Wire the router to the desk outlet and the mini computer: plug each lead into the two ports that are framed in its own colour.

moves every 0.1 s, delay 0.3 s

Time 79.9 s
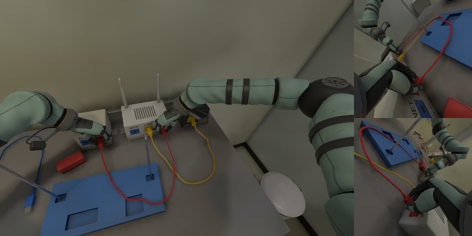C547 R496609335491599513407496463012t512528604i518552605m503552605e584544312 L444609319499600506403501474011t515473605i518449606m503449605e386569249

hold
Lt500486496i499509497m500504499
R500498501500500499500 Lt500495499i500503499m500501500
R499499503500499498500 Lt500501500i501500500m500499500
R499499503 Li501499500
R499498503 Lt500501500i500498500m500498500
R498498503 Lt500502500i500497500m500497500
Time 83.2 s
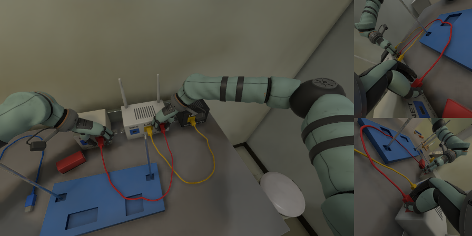C547 R494609339493599513407498462011t514528604i516551605m503551605e581546313 L444610319499600506403501474026t513480604i518442605m503441606e386569250

R501498499t500526488i503483493m500491496
R501498496t500523490i503485494
R501499496t500521492i502486495m500492497
Rt500520492i499488495m500493497
Rt499519493i499489496
Rt500519493
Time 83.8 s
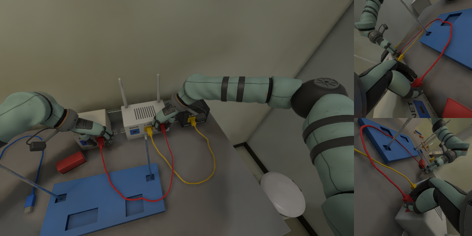C547 R495609338493599513407498463011t515528604i518551605m503551605e582546312 L444610319499600506403501474026t513480604i518442605m503441606e387569249

R500498498t500518494m501494498
R500498499500500500500
hold
hold
hold
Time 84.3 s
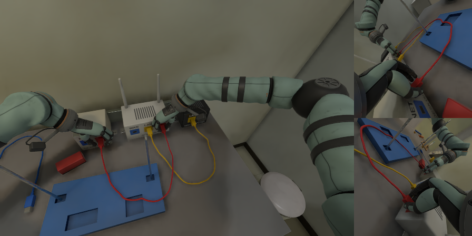C547 R495609338493599513407498463012t514527605i517551605m503552605e582545312 L444609319499600506403501474026t513480604i518442605m503441606e386569249

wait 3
Ri500490497
Rt500509498i500495499m500497499
Rt500499500i499500500m500501500
Ri500501500
Rt500499500i500502500m500502500
Rt500499500i500502500m500502500
Rt500497500i500503500m500504500
Rt500493500i500505500m500505500
Rt499495500i500504500
hold
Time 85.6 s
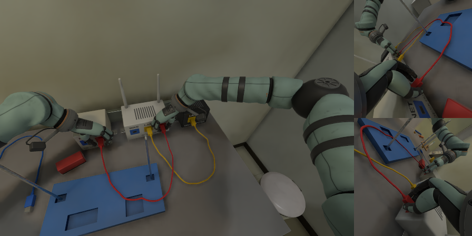C547 R495609338493599513407498463017t514525605i517554605m503554606e582546312 L444609319499600506403501474026t513480604i518442605m503441606e386569249

Rt499500500
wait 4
R501490498500501500500 L501490498500499500500
R502478496500502500500 L501478498500498500500
R505466495499506499500 L501464498500493500500
R507456495498513499500 L503454499500486500500
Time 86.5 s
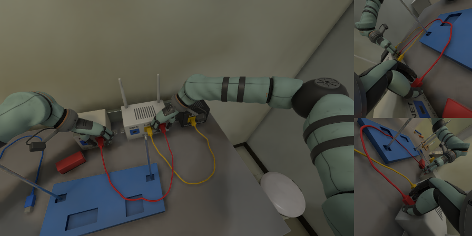C547 R495609338493599513407498463027t513520605i517558605m503559606e582546312 L444609319499600506403501474026t513480604i518442605m503441606e386569249

R509451496498520499500e512464489 L504450501499479500500
R512451497497526499500e513462486 L503451502499473499500
R513454498497529500500e513464484 L503455503499471499500e498485500
R513457499496530500500 L504457504499470499500e502467504
R513457498496530500500 L504457505498469499500
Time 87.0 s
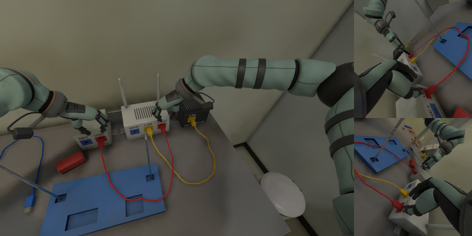C547 R498590336496599512402499482027t513520605i517558605m503559606e588532309 L445590319498600505411500454026t513480604i518442605m503441606e383557249

R514457498496530500500 L503457504499469499500
R513458498496529501500 L503458503500470498500
R512460498497529501500 L503460503500471498500
R511464498497526501500 L503464503499473499500
R510469498497522501500 L502469503499477499500
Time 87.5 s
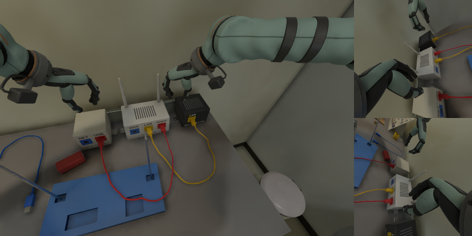C547 R506566336502600506408499538027t513520605i517558605m503559606e595514298 L446566322497600501451500413026t513480604i518442605m503441606e384537250

R508475499498518501500e498485491 L502475502500482499500
R505481499499513501500 L502480501501486500500
R503487498500508501500 L501487500500492500500
L500495499500497500500
hold
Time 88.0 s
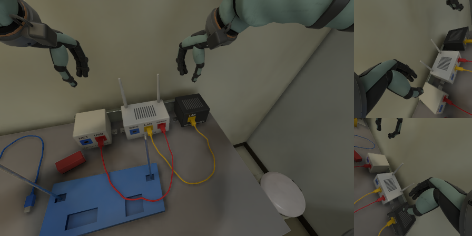C547 R512548336500600500434500575027t513520605i517558605m503559606e596504291 L447548324500600500496500400026t513480604i518442605m503441606e391521253

hold
hold
hold
hold
L500499498
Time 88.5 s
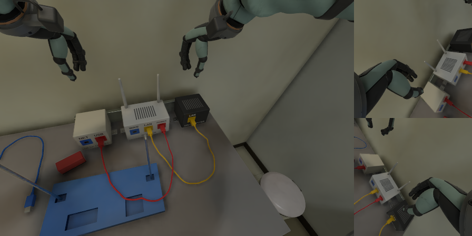C547 R512545336499600500440500580027t513520605i517559605m503559606e596503290 L448545324500600500503500400026t513480604i518442605m503441606e393518253

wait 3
B499501504
B496505515
B493510530
B490515544
B486519555
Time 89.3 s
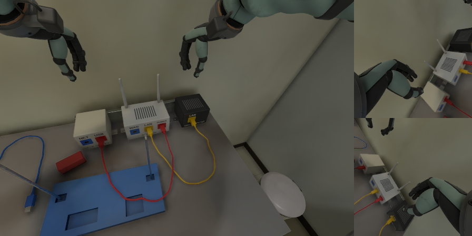C547 R512545335499600500440500580027t513520605i517559605m503559606e596503289 L448546324500600500503500400026t513480604i518442605m503441606e393518253

B484521563
B483523568
B482523570
B482522568
B484521563
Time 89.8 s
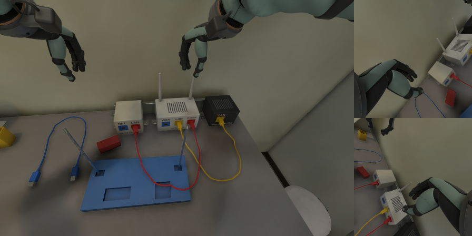C547 R512545335500600500440500580027t513520605i517559605m503559606e597503289 L448546324500600500503500400026t513480604i518442605m503441606e393518252

L501498499 B486519555
B489515545
B493510532
B496505517
hold
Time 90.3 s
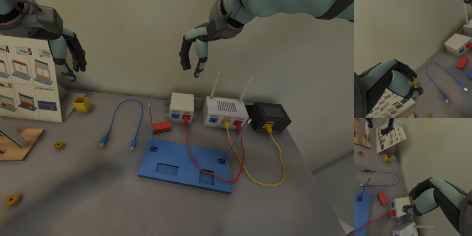C547 R512545336500600500440500580027t513520605i517558605m503559606e597503290 L448545324500600500503500400026t513480604i518442605m503441606e393518254

hold
hold
hold
hold
hold
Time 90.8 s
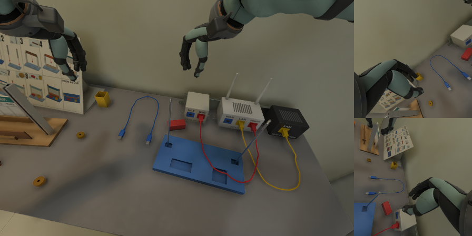C547 R512545336499600500440500580027t513520605i517559605m503559606e596503289 L448545324500600500503500400026t513480604i518442605m503441606e392518253

hold
hold
L502508502500493500500t500503500i500497500m500497500
L503519504500484501500
L504527506500477502500
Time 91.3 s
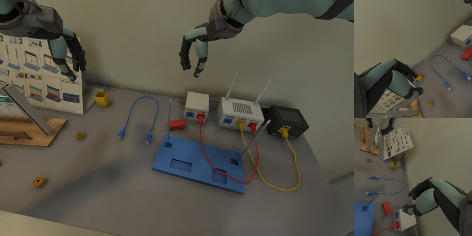C547 R512545335499600500440500580027t513520605i517559605m503559606e596503290 L448545324500600500503500400026t513480604i518442605m503441606e393518253

L505532508500473502500
L506535510500471501500
L506536510500470501500
L506537509499470502500
L506536509499470502500
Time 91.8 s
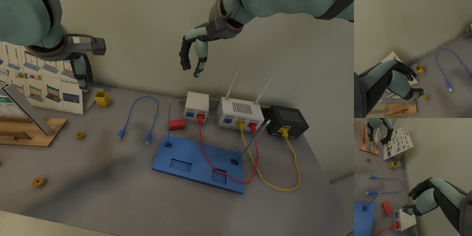C547 R512545336500600500440500580027t513520605i517559605m503559606e596503290 L449557327498600499535500406032t513483604i518439605m503438606e399517259

L505536509500469501500
L505536509500470501500
L505537509499471501500
L504538509499473500500
L503536506500479500500
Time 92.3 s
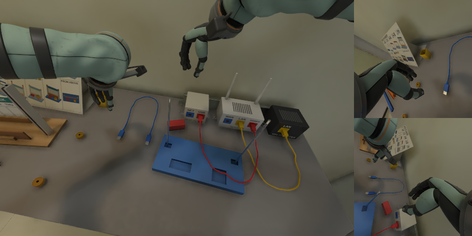C547 R512545335499600500440500580027t513520605i517558605m503559606e596503289 L452579333497600495581500442032t513483604i518439605m503438606e418519272

L502532503500486500500
L500525501500492500500
L500517500
L500508499
hold
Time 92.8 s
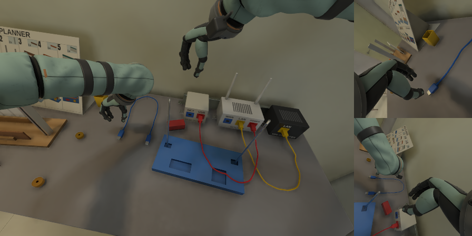C547 R512545335499600500440500580027t513520605i517559605m503559606e596503289 L454600338499600492599500483032t513483604i518439605m503438606e436531280

L499499498
hold
L499500499
L499508499
L498518498501499500500
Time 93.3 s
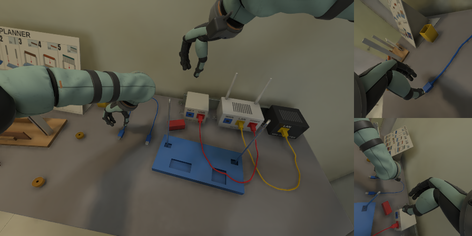C547 R512545335499600500440500580027t513520605i517559605m503559606e596503289 L455605338499600492599500486032t513483604i518439605m503438606e437535281

L498522498
L499522498
L499518498
L499512498
L499505498
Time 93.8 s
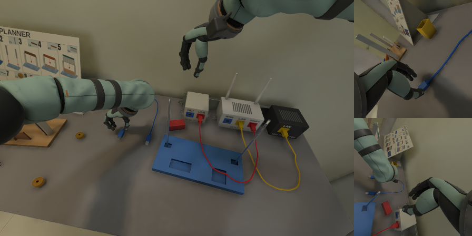C547 R512545335499600500440500580027t513520605i517558605m503559606e596503289 L454612338499600493599500487032t513483604i518439605m503438606e437539282

hold
hold
hold
hold
L499498499
hold
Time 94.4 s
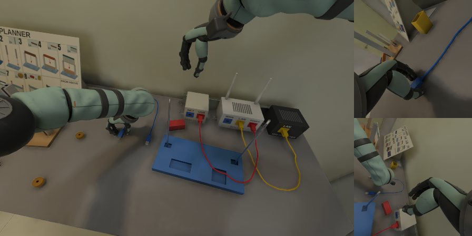C547 R512545335499600500440500580027t513520605i517558605m503559606e596503289 L454619338499600493599500486032t513483604i518439605m503438606e438544282

hold
Lt500497500i500502500m500504500
L500498499499501500500t500494500i500504500m500506499
Li500504500
L500499498t500495500i500504500m500505500
Lt500496500i500504500m500504500
Lt500496500i500504500m500504500
Lt500496500i500504500m500505500
Lt500496500i500504500m500505500
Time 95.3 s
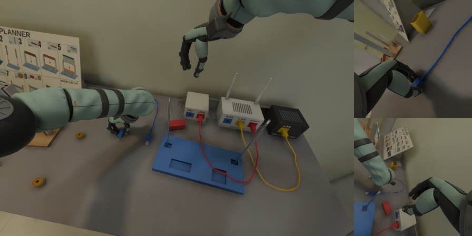C547 R512545335499600500440500580027t513520605i517559605m503559606e596503289 L454619338499600492599500486021t513477604i518443605m503444605e438544282

Lt500501500i500504500m501500500
Lt500494498i500502499m501501499
Lt501487496i499505498m500503498
Lt502482494i499508497m500506498
hold
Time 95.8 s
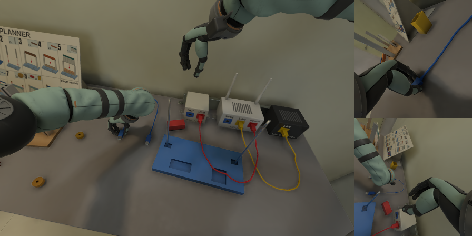C547 R512545335499600500440500580027t513520605i517559605m503559606e596503289 L454619338499600492599500486014t513475605i518448606m503449606e438544282

Lt501485495i500510497
Rt500499500i500501500m500501500 L499496498m500506497
Rt500497500i500503500m500503500 L496486495
L492475491
L486469484
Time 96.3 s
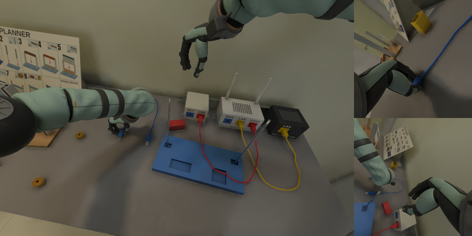C547 R512545335499600500440500580027t513520605i517559605m503559606e596503289 L454619338499600492599500486012t513472604i517448605m503448606e438544282

R498499499500501500500 L482467479
R491505506501505499500 L479466476
R483513514501511498500 L478467475e478464484
R475520521501516498500 L477469476e484461482
R470526524502519498500 L476470475e483464479
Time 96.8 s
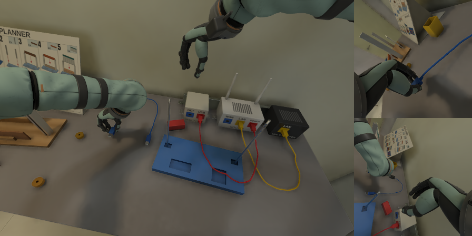C547 R512545336499600500440500580032t513517605i517561606m503562606e596503290 L449606332499600492599500485012t513473604i518448605m503449605e429531279

R468531523502523497500 L474474474e477474478
R467532517502526496500 L471478473e472481476
R469535501502527496500 L467486472500499500500e469489476
R473537484502527496500 L465494473e468497477
R480535470502525497500 L464501475
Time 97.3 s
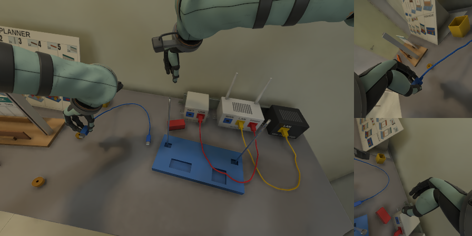C547 R499558347504600500468501595032t513517605i517561606m503562606e573499298 L436590318499600493599500485012t513473604i518448605m503449605e417511268

R487533464501522497500 L464508477
R491533466500519497500 L464510479
R493536471499515498500 L464512479
R495535480499510499500 L465513479
R498531488499506499500 L466513479e474517476
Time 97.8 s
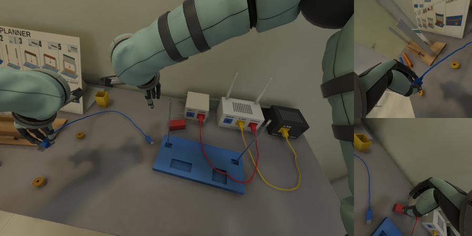C547 R486579338511599499516500599032t513517605i517561606m503562606e541498298 L417589305499600493599500486012t513473604i518448605m503449605e400509254

R500525494500503500500 L469511481e477518477
R501518497 L473509483
R502509499 L479507486
L485505490
L492502495
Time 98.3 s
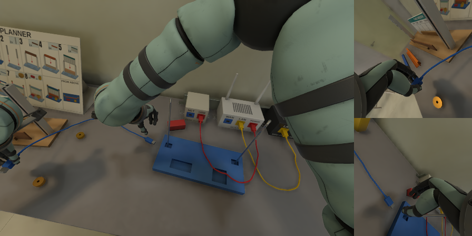C547 R484597328514599496534500594032t513517605i517561606m503562606e526505297 L398597294499600493599500486012t513473604i518448605m503449605e385516239

hold
hold
hold
hold
L502497499
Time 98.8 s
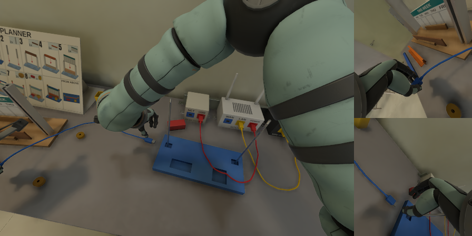C547 R484600328513599496534500594032t513517605i517561606m503562606e525506298 L390600289499600492599500486012t513473604i518448605m503449605e381519233

L503497500
L503498500
hold
hold
R499508502
R497518504500499500500
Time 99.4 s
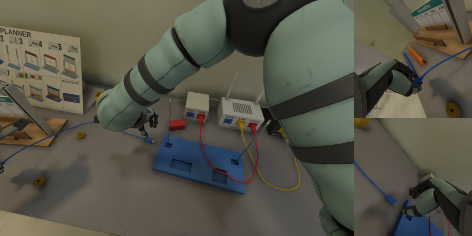C547 R484600328513599496534500594032t513517605i517561606m503562606e525506297 L390600290499600492599500486012t513473604i518448605m503449605e381519233

R496523505500498500500
R496524505500497501500
R497523503
R499521502
R500517501500499500500
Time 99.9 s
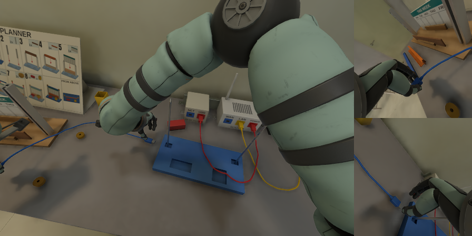C547 R482607330514599495532500595032t513517605i517561606m503562606e523512299 L390600290499600492599500486012t513473604i518448605m503449605e381519234

R501512500
R501505499
hold
hold
hold
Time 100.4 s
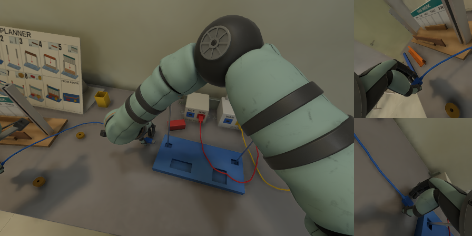C547 R481618332514599495530500595032t513517605i517561606m503562606e520521302 L390600290499600492599500486012t513473604i518448605m503449605e381519233

Rt500508500i500494500m500494500
R501498499501500501500
Rt500508500i500494500m500494500
Rt500507499i500494499m500494499
Rt500507500i500494500m500494500
Ri500495500m500494500
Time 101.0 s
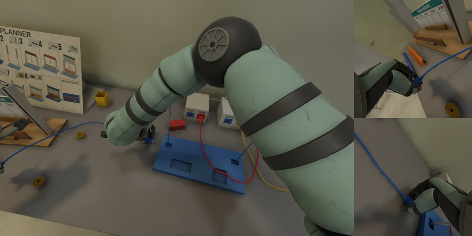C547 R481619331513599496530500595019t513524605i517556606m503556606e520521302 L390600290499600492599500486012t513473604i518448605m503449605e381519233

Rt500504498i500498499m500499499
Rt501511496i500495498m500498498
Rt502517493i500491496m501496497
Rt502517494m501495498
Ri500489496m500494497
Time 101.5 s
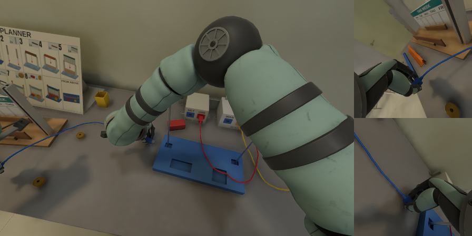C547 R481619331513599496530500595014t513526605i517553606m503553606e520521302 L390600290499600492599500486012t513473604i518448605m503449605e381519233

Rm500493498
hold
hold
R500486506500499500500 L502485503
R500472512500498500500 L503471508
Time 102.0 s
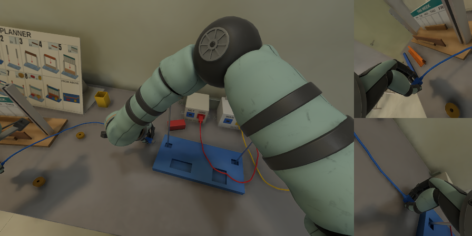C547 R481619331513599496530500595012t513528604i518553605m503553605e520521302 L390600290499600492599500486012t513473604i518448605m503449605e381519233

R501460515500495500500 L505460513500502500500
R501453517500491500500 L508453516500506500500
R501449517500487500500 L512451517500512500500
R502447516500484500500 L515452518500519501500
R503447515500481500500 L518455518500525501500
